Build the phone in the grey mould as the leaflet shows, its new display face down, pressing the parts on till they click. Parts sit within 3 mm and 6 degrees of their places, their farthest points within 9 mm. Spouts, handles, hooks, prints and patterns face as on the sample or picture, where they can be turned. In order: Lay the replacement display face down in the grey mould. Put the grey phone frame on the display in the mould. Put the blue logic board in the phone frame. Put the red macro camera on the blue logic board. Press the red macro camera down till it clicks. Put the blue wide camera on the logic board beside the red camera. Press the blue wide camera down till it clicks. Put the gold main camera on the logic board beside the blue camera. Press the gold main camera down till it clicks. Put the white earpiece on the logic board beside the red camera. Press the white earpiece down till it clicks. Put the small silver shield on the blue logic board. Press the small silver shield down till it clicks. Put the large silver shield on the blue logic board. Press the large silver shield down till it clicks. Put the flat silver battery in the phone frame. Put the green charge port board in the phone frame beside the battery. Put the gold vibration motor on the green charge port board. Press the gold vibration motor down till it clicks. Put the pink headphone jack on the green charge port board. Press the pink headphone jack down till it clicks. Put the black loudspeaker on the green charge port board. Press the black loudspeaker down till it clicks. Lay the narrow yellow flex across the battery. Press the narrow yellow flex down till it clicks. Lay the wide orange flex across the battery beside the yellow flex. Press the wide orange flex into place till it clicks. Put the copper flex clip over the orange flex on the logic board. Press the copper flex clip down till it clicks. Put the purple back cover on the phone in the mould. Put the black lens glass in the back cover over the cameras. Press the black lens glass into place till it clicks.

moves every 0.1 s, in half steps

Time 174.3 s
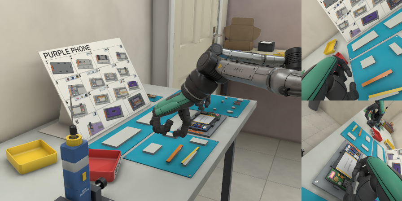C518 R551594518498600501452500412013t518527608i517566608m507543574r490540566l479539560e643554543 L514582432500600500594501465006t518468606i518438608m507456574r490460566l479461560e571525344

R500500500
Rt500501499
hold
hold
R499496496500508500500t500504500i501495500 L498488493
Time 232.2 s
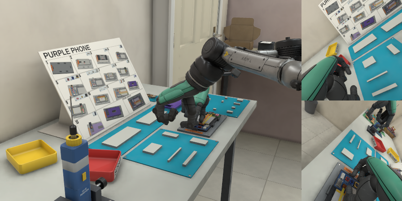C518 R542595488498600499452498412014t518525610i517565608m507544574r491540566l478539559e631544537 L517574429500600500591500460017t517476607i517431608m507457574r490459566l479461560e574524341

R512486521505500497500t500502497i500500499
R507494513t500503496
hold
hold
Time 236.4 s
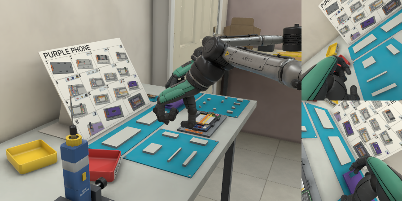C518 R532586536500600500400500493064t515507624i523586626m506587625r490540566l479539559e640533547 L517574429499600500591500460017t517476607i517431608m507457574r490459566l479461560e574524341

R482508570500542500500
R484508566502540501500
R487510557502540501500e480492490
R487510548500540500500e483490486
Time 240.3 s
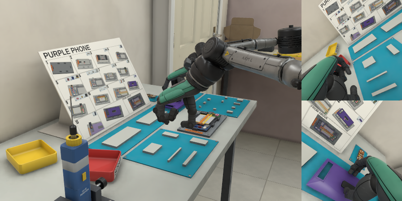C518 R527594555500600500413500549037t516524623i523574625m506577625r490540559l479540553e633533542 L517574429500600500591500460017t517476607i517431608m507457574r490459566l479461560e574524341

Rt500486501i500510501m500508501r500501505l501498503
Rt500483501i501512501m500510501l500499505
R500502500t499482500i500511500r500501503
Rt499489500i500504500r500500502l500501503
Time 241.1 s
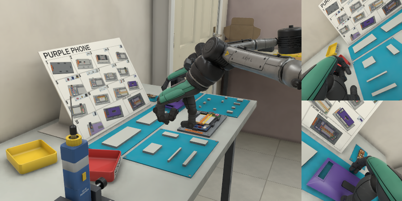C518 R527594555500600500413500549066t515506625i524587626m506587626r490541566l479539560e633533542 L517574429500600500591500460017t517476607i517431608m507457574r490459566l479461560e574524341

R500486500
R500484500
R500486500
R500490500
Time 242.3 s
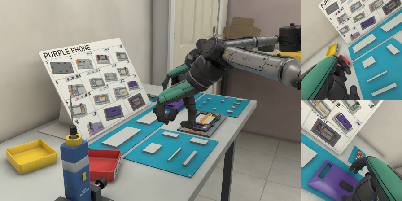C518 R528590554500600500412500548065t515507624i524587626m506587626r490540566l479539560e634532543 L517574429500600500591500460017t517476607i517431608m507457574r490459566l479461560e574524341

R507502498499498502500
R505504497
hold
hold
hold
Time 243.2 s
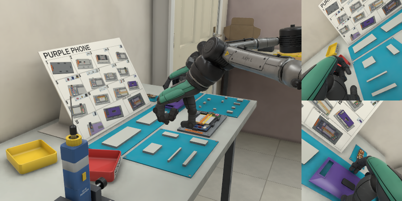C518 R529593554500600500412500548065t515507624i524587626m506587626r490540566l479539560e635533544 L517574429500600500591500460017t517476607i517431608m507457574r490459566l479461560e574524341

R500508500
R500506500
R500502500
R501502498
Rt500503500i500499500m500497500
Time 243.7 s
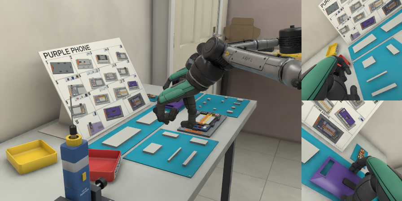C518 R529594554500600500412500548064t515507624i524587626m506587626r490540566l479539560e635534543 L517574429500600500591500460017t517476607i517431608m507457574r490459566l479461560e574524341

Rt500505500i500497500m500495500
Ri500502500m500499500
Rt500505500m500501500
Ri500499500m500498500
Rt501512500i500493500m500493499r500500498l500500498
Rt501520498i499489499m500488498r500500497
Rt502522497i499490499m500488498l501500497
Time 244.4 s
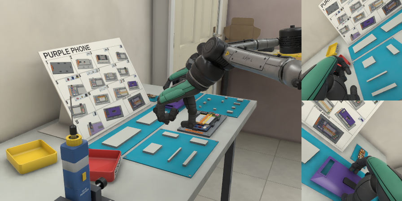C518 R529594553500600500412500548058t515511625i523583626m506586625r490540564l478539558e635534543 L517574429499600500591500460017t517476607i517431608m507457574r490459566l479461560e574524341

Rr500500497
Rr500500497l501501498
Rl501500498
Rr500500497l500500498
hold
Rr500501497l500500498
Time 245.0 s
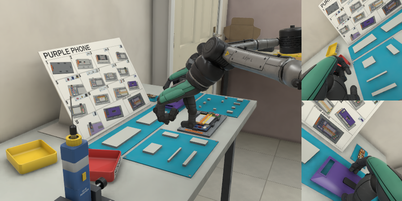C518 R529594553500600500412500548058t515511625i523583625m506586625r490540559l479540554e635534543 L517574429499600500591500460017t517476607i517431608m507457574r490459566l479461560e574524341

hold
R499498502r500501498l500501498
R501492496
R505482489r499501498
R512474468e515480513
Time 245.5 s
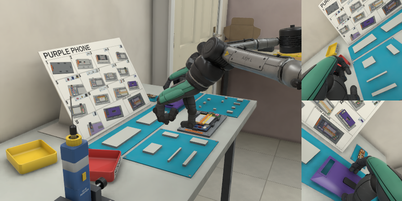C518 R529593553500600500412500548058t515512625i523584625m506586626r490541557l478541552e635533544 L517574429500600500591500460017t517476607i517431608m507457574r490459566l479461560e574524341

R523470444r499501499l500501499
R533474422
R537482409
R538490403500500500500
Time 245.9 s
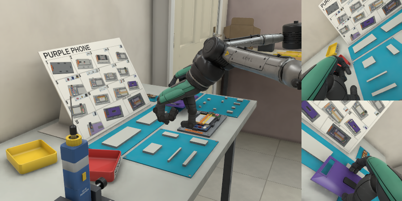C518 R535588539499600500412499548058t514512624i523584625m506586626r490542556l478542551e639530547 L517574429500600500591500460017t517476607i517431608m507457574r490459566l479461560e574524341

R539494401e503490503
R538496403
R538500405
R535506413
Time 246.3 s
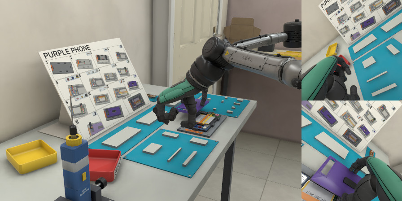C518 R542587519499600501412499548058t514512624i523584625m506586626r490542556l478542551e640529548 L517574429500600500591500460017t517476607i517431608m507457574r490459566l479461560e574524341

R530508423500500500500
R524510436
R520512448e485502489
R514512462
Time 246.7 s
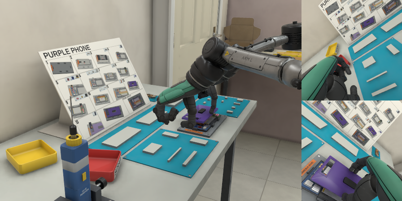C518 R547589506499600501412499548058t514512624i523584625m506586626r490542556l478542551e637530546 L517574429500600500591500460017t517476607i517431608m507457574r490459566l479461560e574524341

R509512478
R504510489
hold
hold
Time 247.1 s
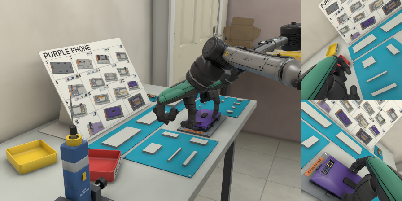C518 R549591502499600501412499548058t514512624i523584625m506586626r490542556l478542551e636531545 L517574429500600500591500460017t517476607i517431608m507457574r490459566l479461560e574524341

hold
R503500499503502499500
hold
R503500497503500499500
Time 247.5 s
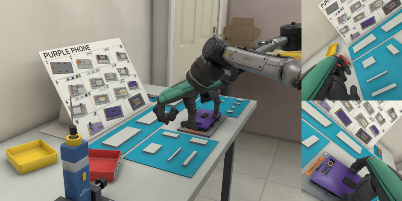C518 R549592502500600502413499548058t514512624i523584625m506586626r490542556l478542551e636531545 L517574429500600500591500460017t517476607i517431608m507457574r490459566l479461560e574524341

R503500499503500499500
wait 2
R500500500
R500502500
R500504500
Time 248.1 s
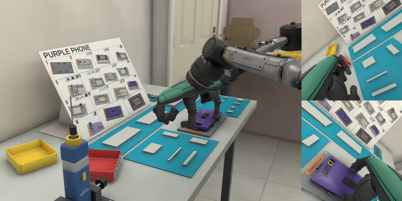C518 R549592502500600503412499548058t514512624i523584625m506586626r490542556l478542551e636531544 L517574429500600500591500460017t517476607i517431608m507457574r490459566l479461560e574524341

R500504500
hold
R500502500
R500504500
R500506500
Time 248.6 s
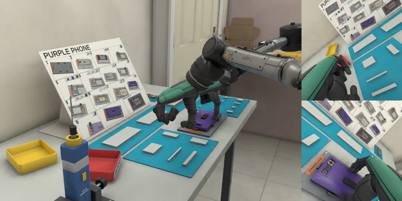C518 R549593502500600503413499548058t514512624i523584625m506586626r490542556l478542551e635531544 L517574429500600500591500460017t517476607i517431608m507457574r490459566l479461560e574524341

R500512500
R500520500
R500526500
R502532501501500498500
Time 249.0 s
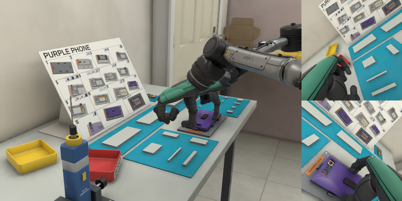C518 R549593502499600503413498549059t514511624i523583625m506586625r490542556l478542551e635532544 L517573429499600500591501460017t517476607i517431608m507457574r490459566l479461560e574524341

R502536501
R502536501
R502536501
R502534501
R504526501
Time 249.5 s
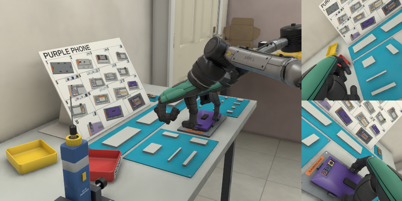C518 R549593502499600503413498549059t513510624i523583625m505585625r490542556l478542551e635532544 L518573429499600500591501460017t517476607i517431608m507457574r490459566l479461560e574524341

R504514501
R502506501
R502498501i500493500r500501500
R502498501500500500500t502516499i500496500m500492499r500500502l500499501
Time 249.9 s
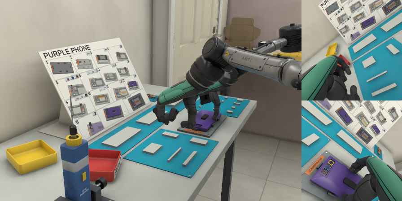C518 R549593502500600503413499549059t514511624i523583625m506586625r490543556l478542551e635532544 L517574429500600500591500460017t517476607i517431608m507457574r490459566l479461560e574524341

Rt501504500i500501500m500497499r500499503l501497503
Rt501496500i500504500m500501500r500498508l501498507
Rt501495500r500499505
Rt501494500i500504500m500502500
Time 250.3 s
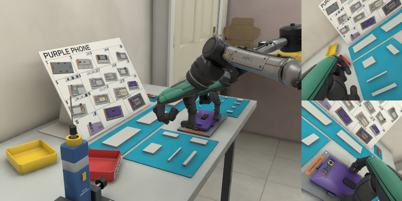C518 R549593502500600503413499549063t515508624i524587625m506586625r490541563l479539558e635532544 L517574429499600500591501460017t517476607i517431608m507457574r490459566l479461560e574524341

Rt500495500m500501500r500500502l500500502
R501500498t500496500
R501498498r500500502e498492499
R501494498t500499500r500500502l501500501
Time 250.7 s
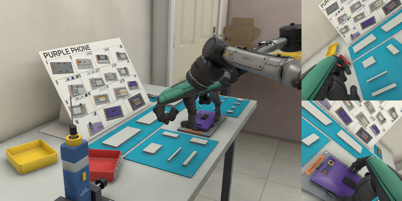C518 R549593502500600503413499549068t515504624i524588625m506587625r490541565l478539559e635531544 L517574429500600500591500460017t517476607i517431608m507457574r490459566l479461560e574524341

R500486500t500502500i500499500
R500480500r500499501
R500476500
R500478500
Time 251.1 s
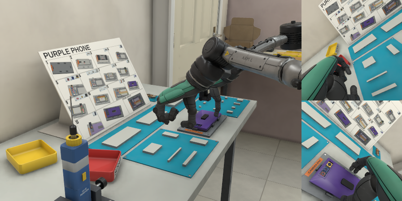C518 R549589502500600503413498549066t515506624i523587625m506587625r490540566l479539560e635530544 L517574429500600500591500460017t517476607i517431608m507457574r490459566l479461560e574524341

R500484500
hold
hold
hold
R500494515t500506500i500494500m500494500
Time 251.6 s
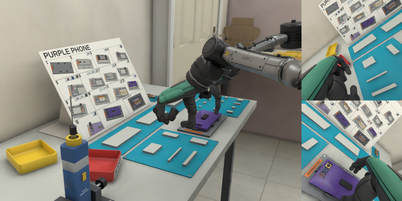C518 R549587502500600503413499549066t515506624i523587625m506587625r490540566l479539560e635529544 L517574429500600500591500460017t517476607i517431608m507457574r490459566l479461560e574524341

R499490531t500511500i500488500m500489500
R497488558500502500500t500501500i500497500m500496500
R495492578t501516499i500493500m500493499r500500499l500500499
R493492598498504499500t500501500i500498500m500498500r500501500l500500499e538490526
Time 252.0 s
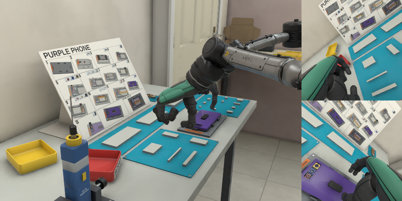C518 R548586512500600503413499549051t515514625i524579625m506580625r490540566l479539560e640528548 L517574429500600500591500460017t517476607i517431608m507457574r490459566l479461560e574524341

R493494605t500503500i500496500m500496500l500499500e537490524
R492496608499504502500t500511498i500493499m500494499r500500499l501500500e537494522
R494498607499504502500t502532491i499484497m500484496r500500497l500501498e532500518
R494500607497506501500t500505500i500497500m500497500r500499500l500501500e527502515
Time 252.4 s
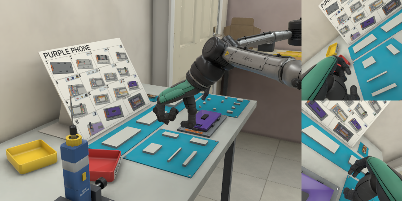C518 R547585531500600502414499551035t516523624i524572625m506573625r490540565l479539559e647527552 L517574429499600500591500460017t517476607i517431608m507457574r490459566l479461560e574524341

R492500606497506501500t499489502i500506501m500505501r500500501l500500501e520502510
R492502608499506502500e517502507
R492502608500506500500m500505501
R492506606500506500500
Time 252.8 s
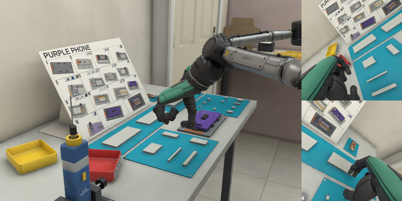C518 R545585553500600501416499555039t515521624i523574625m506575625r490540566l479539560e650527554 L517574429499600500591500460017t517476607i517431608m507457574r490459566l479461560e574524341

R493508605499506502500
R494512601499504502500
R493510596499504502500
R494514580
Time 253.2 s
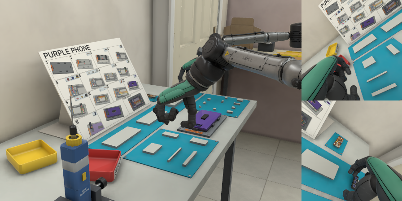C518 R543587576500600500418500558042t515519624i523575625m506576625r490540566l479539560e648530553 L517574429499600500591500460017t517476607i517431608m507457574r490459566l479461560e574524341

R495516563
R498518541502502501500
R497516524
R499510510
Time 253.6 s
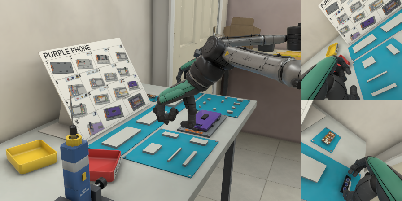C518 R543591586500600500419500559042t515519624i523575625m506576625r490540566l479539560e645532550 L517574429500600500591500460017t517476607i517431608m507457574r490459566l479461560e574524341

hold
hold
R500504500
R500510500500502500500
